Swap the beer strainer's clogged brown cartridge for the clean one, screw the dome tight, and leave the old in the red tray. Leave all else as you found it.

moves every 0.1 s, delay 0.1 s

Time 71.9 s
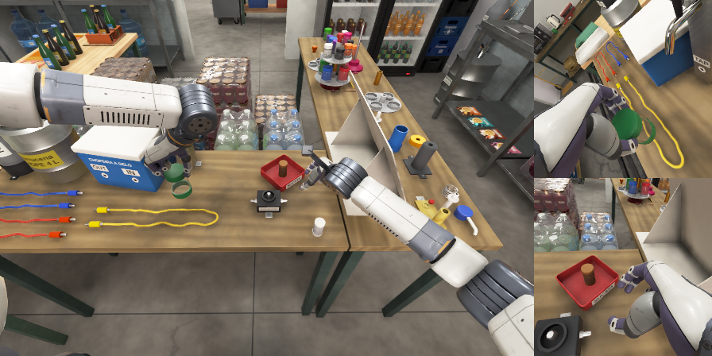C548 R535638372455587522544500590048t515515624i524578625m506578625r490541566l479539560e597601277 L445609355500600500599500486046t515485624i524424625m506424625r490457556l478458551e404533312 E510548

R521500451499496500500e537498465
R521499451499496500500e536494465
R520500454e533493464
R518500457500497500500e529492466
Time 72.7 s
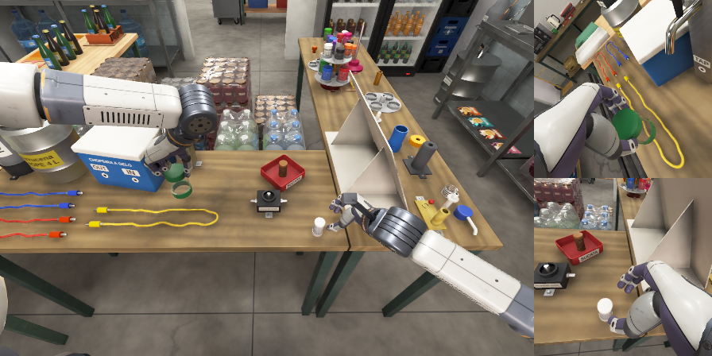C548 R548637339454587519537500593048t515515624i524578625m506578625r490541566l479539560e622599249 L445609355500600500599500486046t515485624i524424625m506424625r490457556l478458551e404533312 E510548

hold
hold
hold
R498504501t500504500i499498500m500499500r500500499
R495510503t500511499i499495499m500495499r500500498l500501498
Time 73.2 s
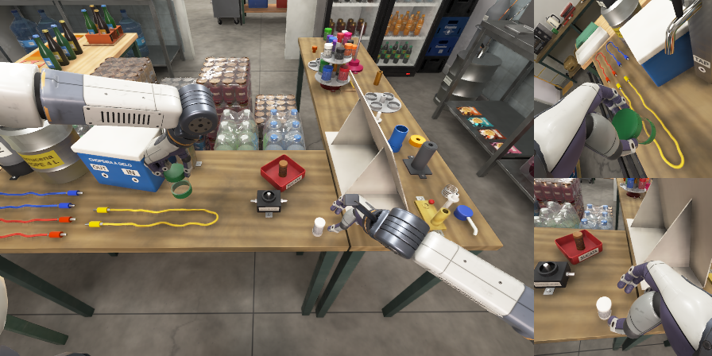C548 R548638339454587518537500593047t515516624i524578625m506578625r490541566l479539560e622599249 L445609355500600500599501486046t515485624i524424625m506424625r490457556l478458551e405533312 E510548

R491517504t500505500i500498500m500498500r500500499l501500500
R489521505t501511498i500494499m500494499r500500498l500500498
R489521504t500495501i500501501m500501501r500500501l500500501
R489519504t500501501i500496501m500496501
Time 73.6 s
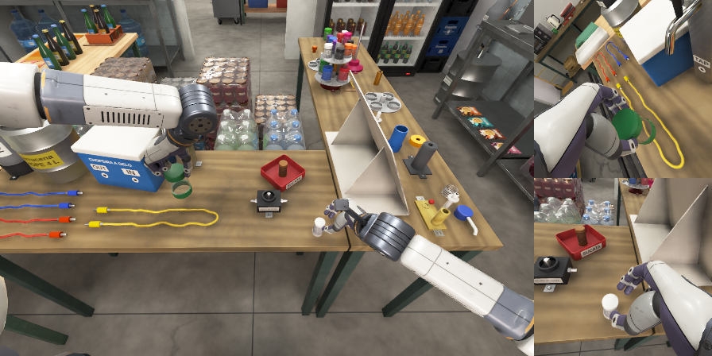C548 R544645341454587518537500593033t516525623i524573625m506573625r490541565l479539558e618604250 L445609355500600500599501486046t515485624i524424625m506424625r490457556l478458551e405533312 E510548

R492515503t499500501i500497501m500496501
R495510502t500504500i500494500m500495500
Rt500505500i500493500m500494500
R499501500t500504500i500494500m500494500
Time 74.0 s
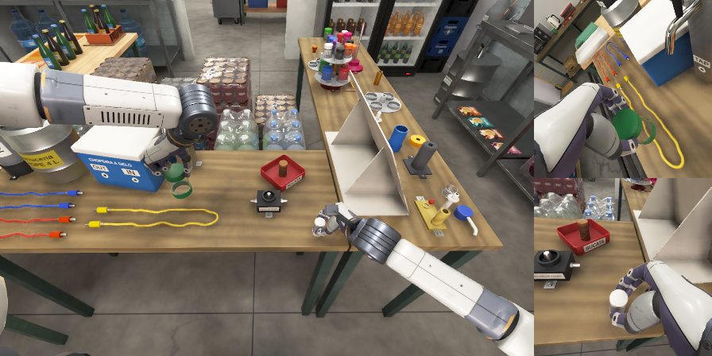C548 R542650342454587518537500593028t515525624i524568626m506568625r490541566l479539559e615606251 L445609355500600500599501486046t515485624i524424625m506424625r490457556l478458551e405533312 E510548

Rt500504500i500494500m500495500
Rt500501499i500497499m500499499
Rt501512497i499493498m500495498r500500499l500500499
Rt502523493i498489496m499491496r500500497l501500497
